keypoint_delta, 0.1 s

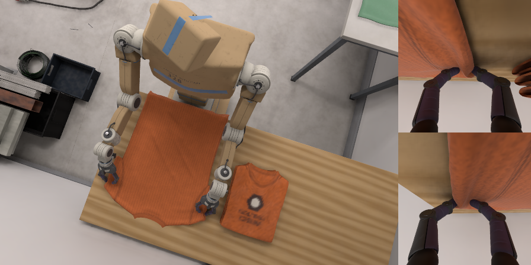R -471 1200 -140, -14 72 -68, 97 -5 -25, 22, tips 0 -21 147, 0 18 147. L 24 1200 -301, -28 72 -63, 93 6 -36, 22, tips 0 21 146, 0 -17 147. Base. Camera 1216, 0 99 10, 100 0 0

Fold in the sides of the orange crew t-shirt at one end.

R503505499513501499490502505t500507499i500494499 L498505501489501506510502498t500494500i500506500 B500500500
